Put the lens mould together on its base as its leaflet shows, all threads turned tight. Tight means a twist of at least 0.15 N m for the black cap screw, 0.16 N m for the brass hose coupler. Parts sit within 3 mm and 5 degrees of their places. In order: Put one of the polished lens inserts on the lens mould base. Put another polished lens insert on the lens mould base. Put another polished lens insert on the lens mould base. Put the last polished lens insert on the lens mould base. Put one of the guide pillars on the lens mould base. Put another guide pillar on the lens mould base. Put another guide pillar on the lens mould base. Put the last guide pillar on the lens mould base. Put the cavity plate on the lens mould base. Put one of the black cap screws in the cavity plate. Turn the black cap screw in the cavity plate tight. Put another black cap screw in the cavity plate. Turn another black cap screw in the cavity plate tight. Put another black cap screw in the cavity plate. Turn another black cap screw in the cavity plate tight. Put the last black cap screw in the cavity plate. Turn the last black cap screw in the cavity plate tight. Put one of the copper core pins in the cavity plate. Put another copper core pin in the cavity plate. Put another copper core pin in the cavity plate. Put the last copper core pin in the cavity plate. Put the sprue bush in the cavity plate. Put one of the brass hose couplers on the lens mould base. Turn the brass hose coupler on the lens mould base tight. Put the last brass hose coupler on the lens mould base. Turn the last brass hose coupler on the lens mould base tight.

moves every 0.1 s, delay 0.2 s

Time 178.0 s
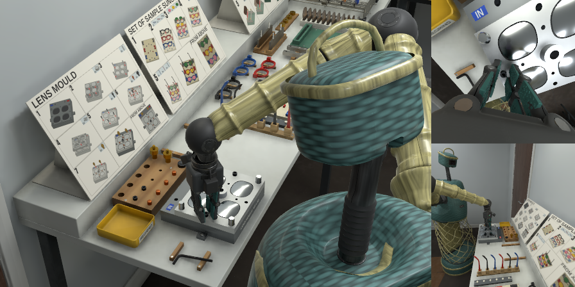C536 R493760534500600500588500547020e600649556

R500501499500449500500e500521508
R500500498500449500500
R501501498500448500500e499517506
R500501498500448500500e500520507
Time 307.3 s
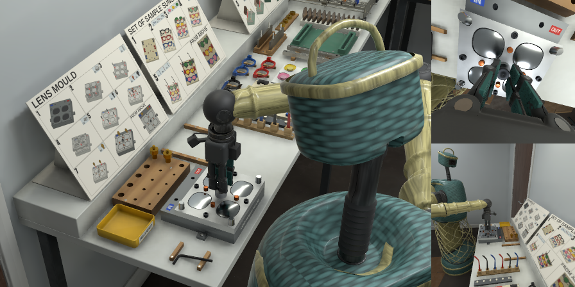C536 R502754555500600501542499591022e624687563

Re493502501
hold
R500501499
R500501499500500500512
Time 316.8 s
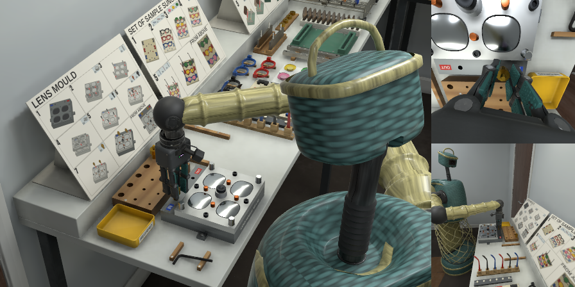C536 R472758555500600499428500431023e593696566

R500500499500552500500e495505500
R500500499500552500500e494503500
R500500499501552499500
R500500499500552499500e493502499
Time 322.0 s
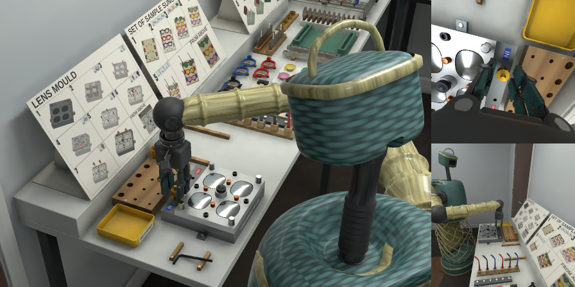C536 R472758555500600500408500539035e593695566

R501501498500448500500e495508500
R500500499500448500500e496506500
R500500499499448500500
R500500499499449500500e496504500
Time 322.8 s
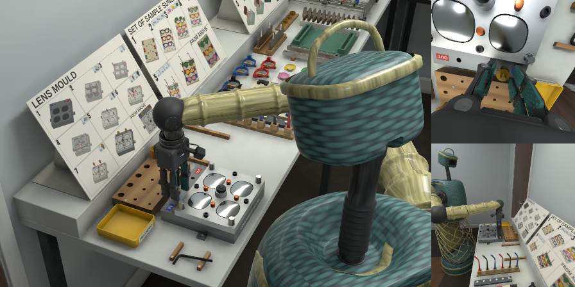C536 R472758555501600500458500409035e593695566

R500500498500500500465
hold
hold
hold
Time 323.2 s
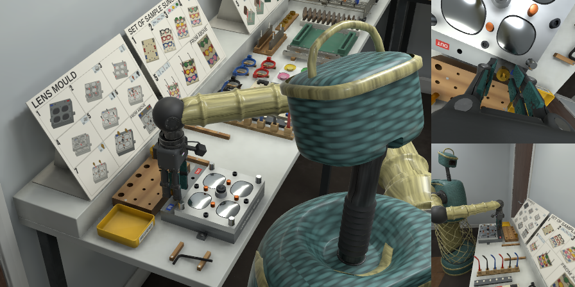C536 R472758555501600500468500405035e593695566

R500501499500502500500
R500501499500520500500e495506500
R500501499500540500500e495506500
R500501499501550500500e496504500
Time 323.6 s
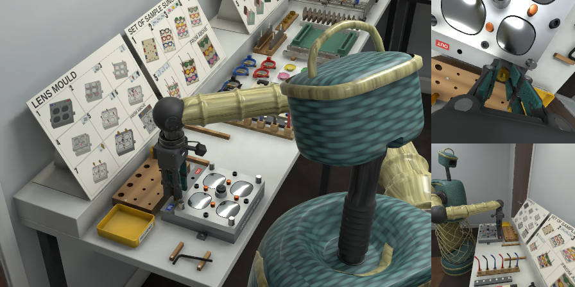C536 R472758555501600500467500406023e593695566

R500501499501552500500e496505500
R500501499501553500500e496505500
R500501499501553500500
R500501499501552500500e495503500
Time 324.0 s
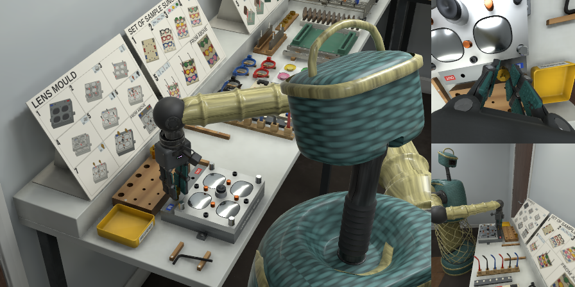C536 R472758555500600500415500447023e593695566

R500501499500552500500
R500501499500553500500e495505500
R500501499501553499500e493505499
R500501499500552499500e494504500
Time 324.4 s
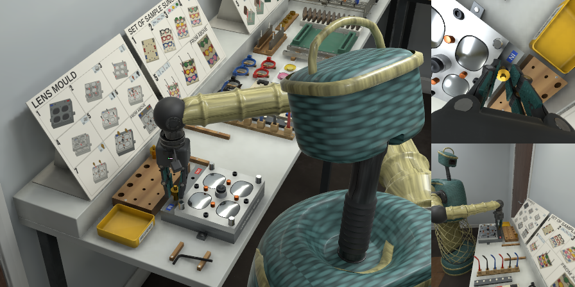C536 R472758556500600500403500522023e593694566

R500501499500552500500e495505500
R500501499500553500500e495503500
R500501499500553500500e495504500
R500501499500553500500e493502499
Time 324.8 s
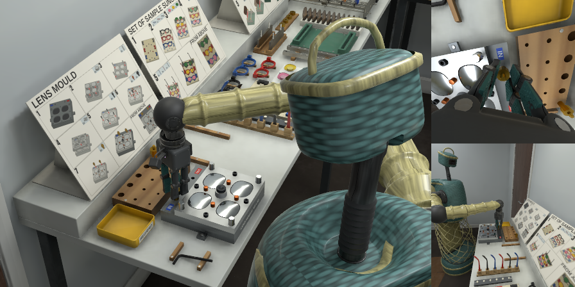C536 R472758555500600500447500585023e593694566

R500501499500553500500e493502500
R500501499500552499500e494505500
R500501499500552499500e494504500
R500501499501553500500
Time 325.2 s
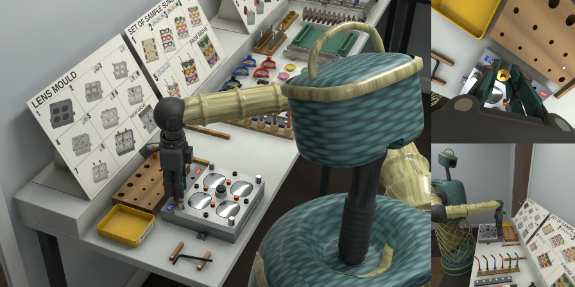C536 R472758555500600500523500597023e593693566

R500501499501553500500e495503500
R500501499500552500500
R500501499500552500500e494504500
R500501499500553499500e494505500
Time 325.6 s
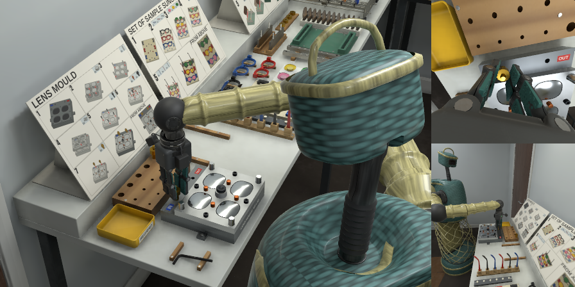C536 R472758555500600500585500553023e593692566

R500501499500553499500
R500501499500553499500e492501499
R500501499501550499500e494505500
R500501499501533499500
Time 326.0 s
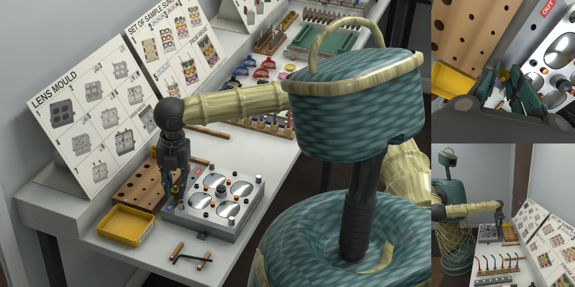C536 R472758555500600500597500477023e593691566

hold
R500501499500502500500
hold
R500501499500500500512
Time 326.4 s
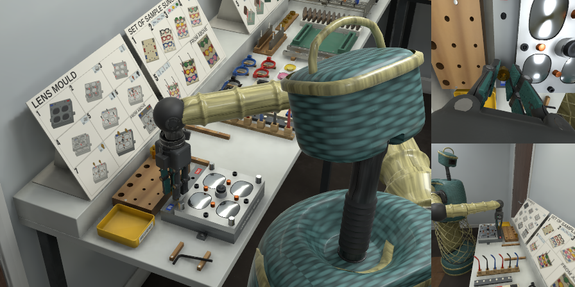C536 R472758555500600500575500434023e593691566

hold
hold
hold
R501500499500497500500
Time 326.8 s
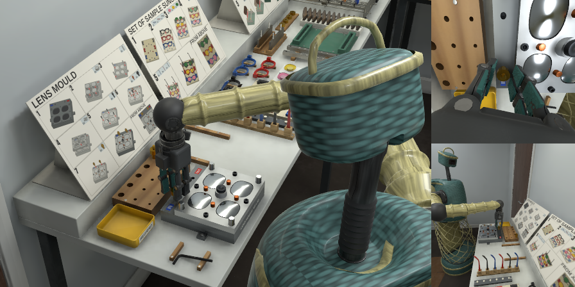C536 R472759555500600500575500434035e593691566

R500500499500480500500e496506500
R500500499500460500500e495508500
R500500499500450500500
R500500499500448500500e493506500
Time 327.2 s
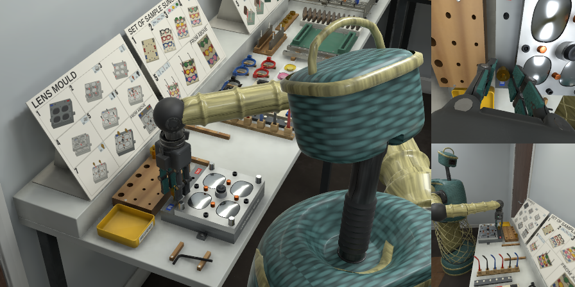C536 R472759555500600500582500443035e593691566

R500500498500447500500e494508500
R501501498500447500500e494508500
R501500499500448500500e494507500
R500500499500448500500e494507500
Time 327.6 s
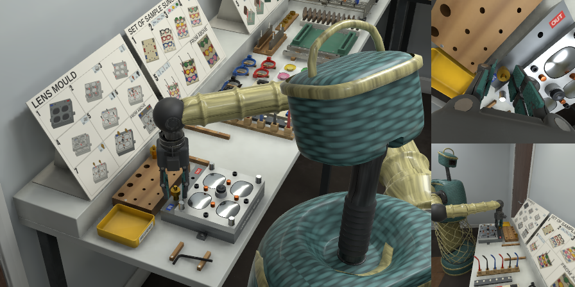C536 R472759555500600500599500516035e593692566

R500500499500448500500e493507500
R500500499500447500500e494507500
R500500499500447500500e495507501
R500501499500448500500e495508500
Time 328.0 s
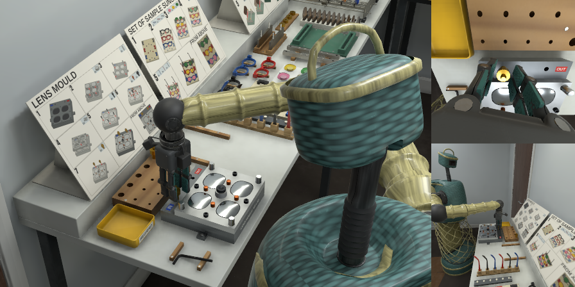C536 R472759555501600500558500581035e593693566

R500500499499448500500e494506500
R501502498499448500500e494508500
R500499499500448501500e494504500
R501502498500447500500e494508500
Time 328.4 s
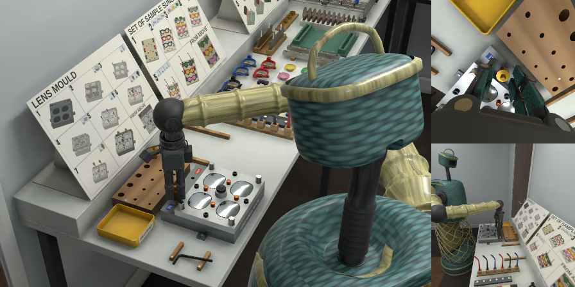C536 R472759555501600500484500599035e593694566

R500500499500447500500e494508500
R500500499500448500500
R500500499500448500500e495506500
R500499499500447500500
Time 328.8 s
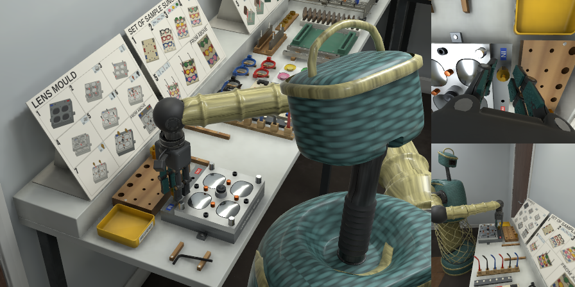C536 R472759555500600500419501558035e593695566

R501501499500447500500e495507500
R500500499500448501500e495508500
R501501498499448500500e495508500
R500500499500448500500e496505500
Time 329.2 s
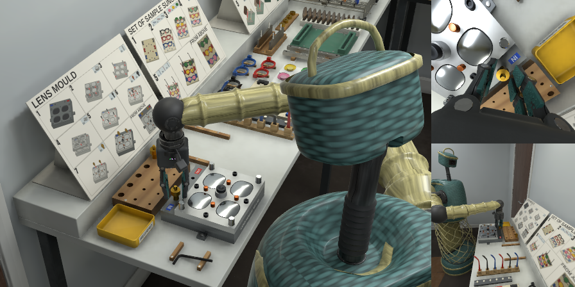C536 R472758556501600500401501483035e593694566

R500500499500447500500e496506500
R500500499500450500500
R500500499500467500500e496504500
hold
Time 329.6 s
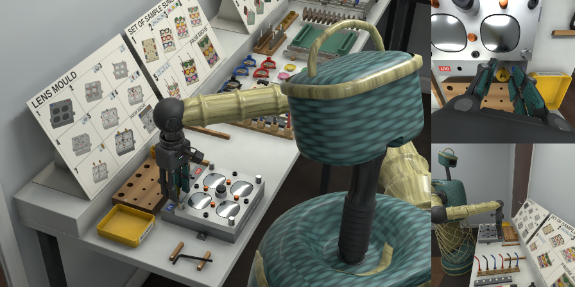C536 R472759555500600500442500419035e593696566

R500500499500498500500
R500500499500500500465
hold
hold
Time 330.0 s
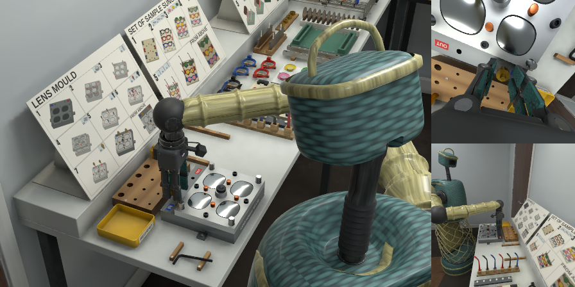C536 R472758555500600500468500405035e593695566

hold
R500500499500503500500
R500500499500520500500e496505500
R500500499500540500500e496505500
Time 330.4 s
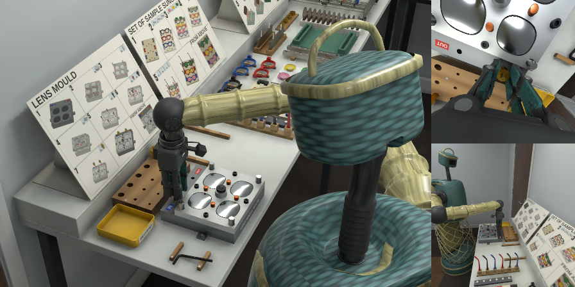C536 R472758555500600500468500405023e593695566

R500500499500550500500e496505500
R500500499501552500500e496505500
R500500499501553500500
R500501499500553500500e495504500
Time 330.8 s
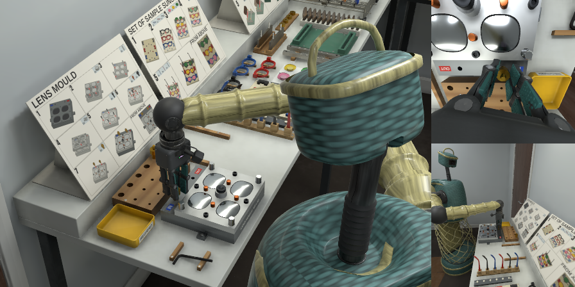C536 R472758556500600500427500432023e593695566

R500501499500552500500e495504500
R500501499501552500500e495505500
R500501499501553500500
R500501499500553500500e494503499
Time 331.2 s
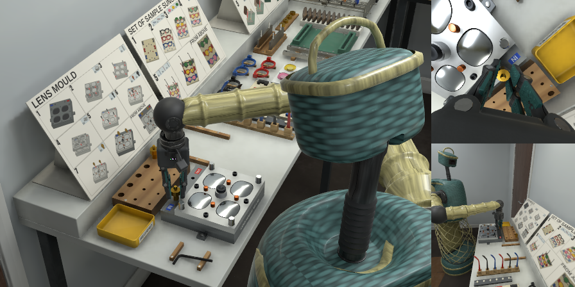C536 R472758556500600500400500503023e593695566

R500501499500552500500e494505500
R500501499500552500500e495506500
R500501499500553500500e494504500
R500501499500553499500
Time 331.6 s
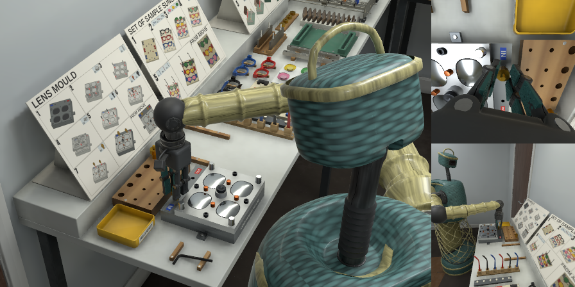C536 R472759555500600500432500573023e593695566

R500501499500553499500e494503500
R500501499500553500500
R500501499500552500500e494504499
R500501499501552500500e493505500
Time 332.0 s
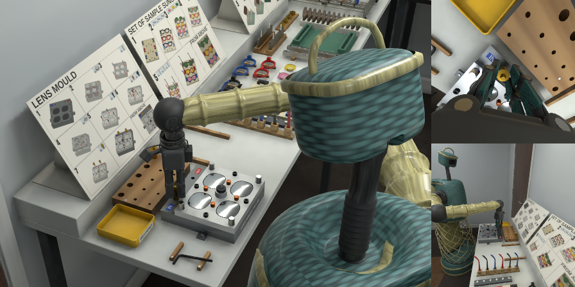C536 R472759555500600500504500600023e593694566

R500501499501553500500e495505500
R500501499500553500500e494502500
R500501499500552500500e493503499
R500501499500552499500e493502500
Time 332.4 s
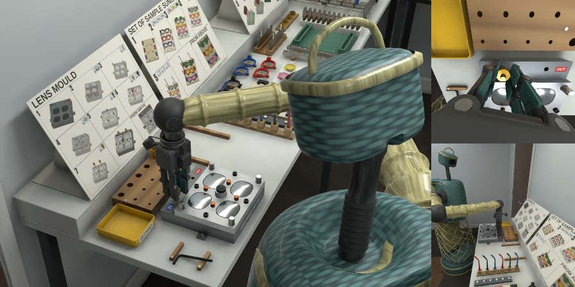C536 R472759555500600500573500568023e593693566

R500501499500553499500e494504500
R500501499500553500500e495502500
R500501499501552500500e494504500
R500501499500550499500
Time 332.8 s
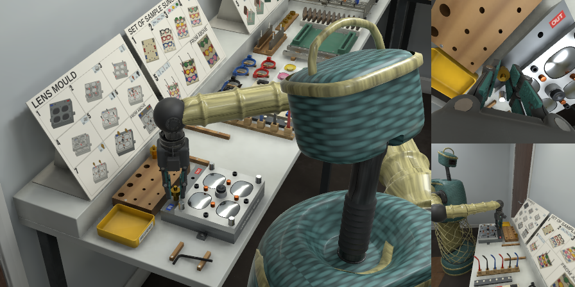C536 R472759555500600500600500496023e593692566

R500501499500533500500e495504500
R500501499500513500500
hold
hold
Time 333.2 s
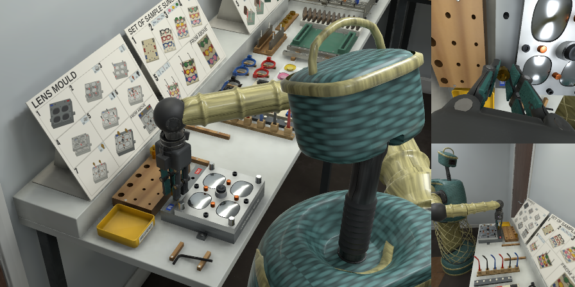C536 R472759555500600500576500435023e593691566

R500501499500499500512
hold
hold
hold
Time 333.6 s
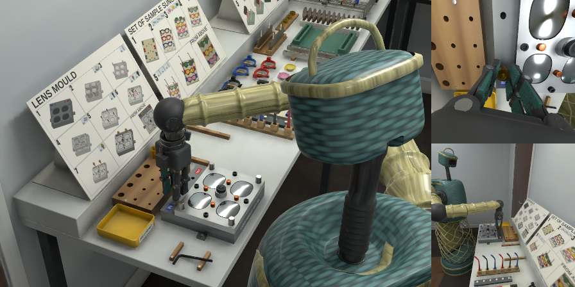C536 R472759555500600500575500434023e593691566

R500500499500498500500
R500500499500481500500
R500500499500460500500e494506500
R501500498500450500500e493508500
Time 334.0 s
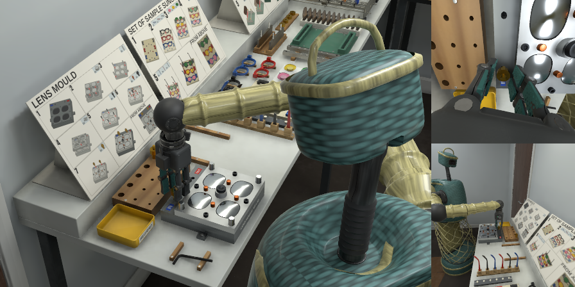C536 R472759555500600500576500435035e593692566

R501500499500448500500e493508500
R500500499500447500500e493507500
R500500499500447500500e493507500
R500500499500447500500e494506500
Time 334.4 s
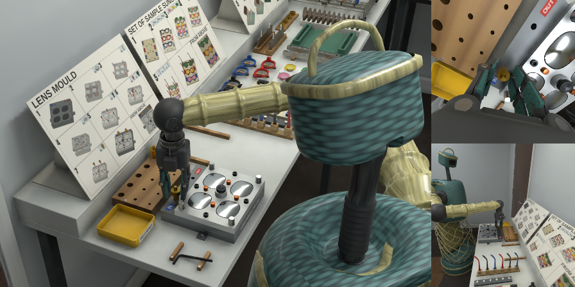C536 R472759555500600500600500496035e593692566

R500500499500448501500e494507500
R500501498500448501500e494507500
R501501498500447500500e494507500
R500500499500447500500e494506500
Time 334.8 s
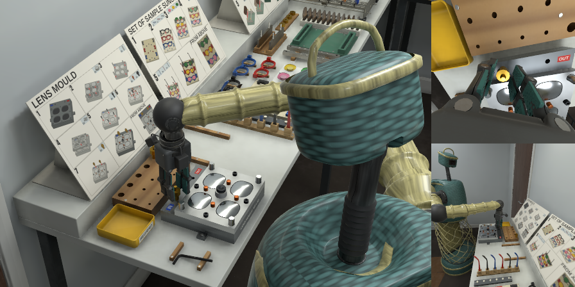C536 R472759556500600500573500568035e593693566

R500500499500448500500e494507500
R500500499500448500500e494507500
R501501499500447500500e495507500
R500500499500447500500e495505500
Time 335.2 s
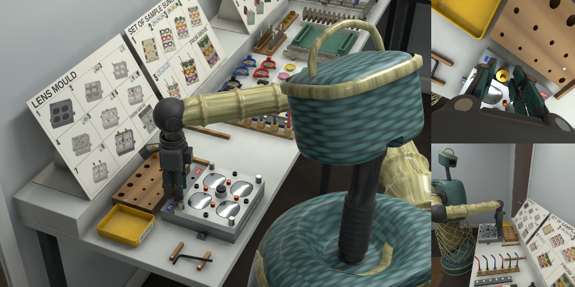C536 R472759556500600500503500600035e593694566

R500500498500448500500e494507500
R500500499500448500500e494507500
R501501499500448500500e495507500
R501500499500447500500e495507500
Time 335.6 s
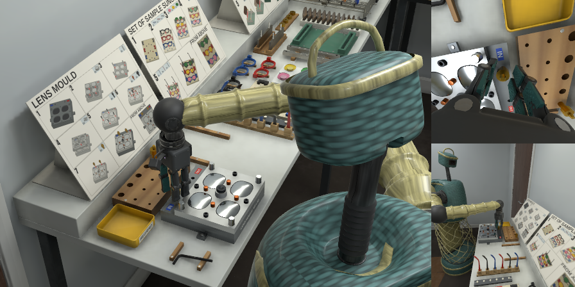C536 R472759555500600500432500573035e593694566

R500500499500447500500
R500500499500448500500e496504500
R500500499500448500500e495507500
R501501499499447500500e495508500
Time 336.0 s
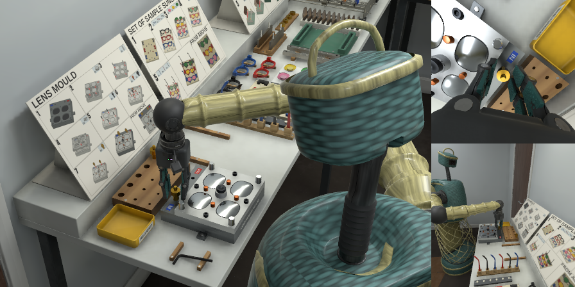C536 R472759555500600500400500503035e593695566

R500500499499447500500e496505500
R500500499500448500500e496505500
R500500498500450500500e495508500
R500500499500467500500
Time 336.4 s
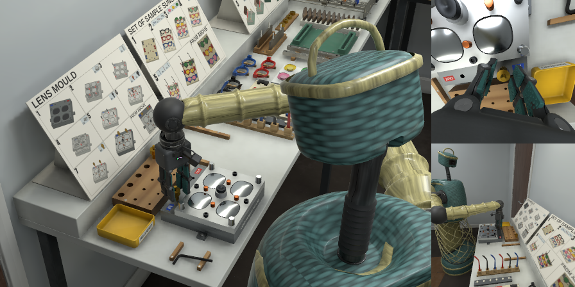C536 R472759556500600500427500431035e593695566

R500501499
R500500499500498500500
R500500498500500500465
hold
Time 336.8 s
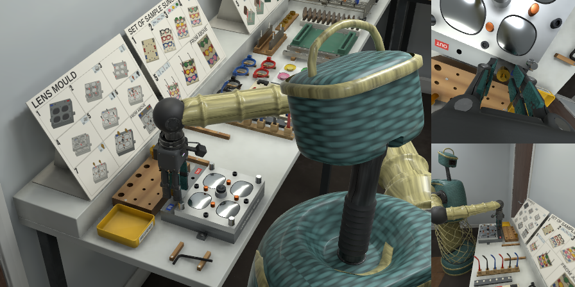C536 R472759556501600500468500405035e593696566

hold
hold
R500501499500502500500
R500501499500520500500e496506500
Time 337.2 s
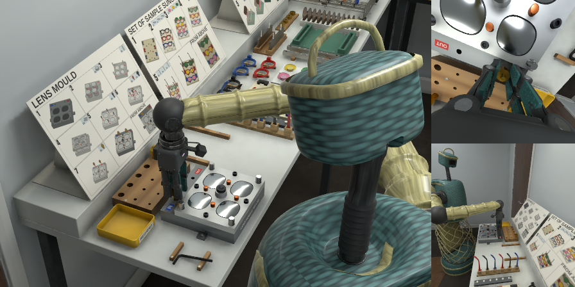C536 R472759555501600500468500405023e593696566

R500501499500540500500
R500501499500550500500e496504500
R500501499501552500500e496505500
R500501499501553500500e496506500
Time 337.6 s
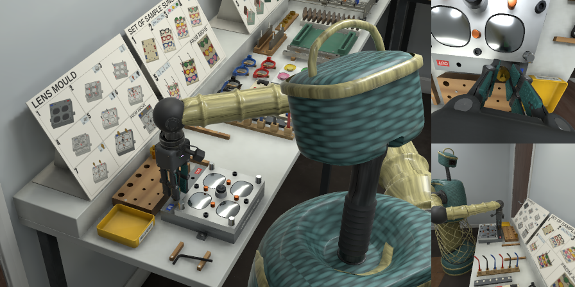C536 R472759555501600500434500425023e593695566

R500501499501553500500
R500501499501553500500e495503500
R500501499501552500500
R500501499500552500500e494504499
